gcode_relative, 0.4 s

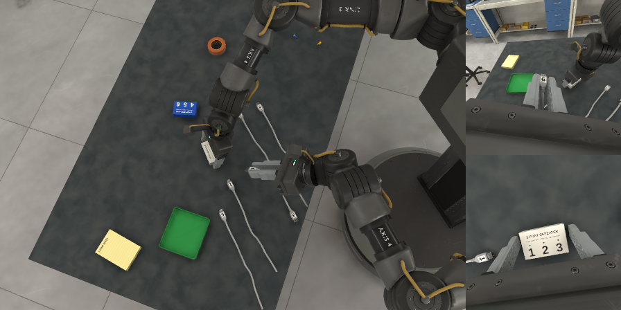R 659 -354 17, 31 -2 -95, -4 -100 0, 83. L 592 -166 253, 73 -53 -43, -68 -66 -33, 13. Camera 715 186 1343, -8 -35 -93, -90 42 -8

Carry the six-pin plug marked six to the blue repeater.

T1 G91 G1 X-1.4 Y0.1 Z10.2 A0.0 B0.0 C0.0 S92.0
T2 G91 G1 X0.0 Y0.0 Z0.0 A0.0 B0.0 C0.0 S0.1
